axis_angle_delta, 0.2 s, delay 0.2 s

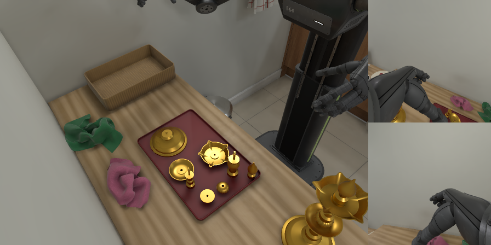R 533 -223 1342, 19 85 -49, 95 -2 32, 81, tips 13 -10 103, 18 89 104, 3 90 105, -11 90 102, -24 88 86. L 443 293 1300, 48 -65 -58, -79 -61 4, 81, tips 13 10 103, 18 -89 104, 3 -89 105, -11 -90 102, -24 -88 86. Base. Camera 888 514 1696, -31 -59 -75, -84 54 -8

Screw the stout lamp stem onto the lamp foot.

right position: 0.4 0.3 -0.1; rotation: -0.37 0.89 0.27 0.2
left position: 0.4 0.3 -0.2; rotation: -0.36 0.92 -0.16 0.3
base: 8.0 2.9 2.6
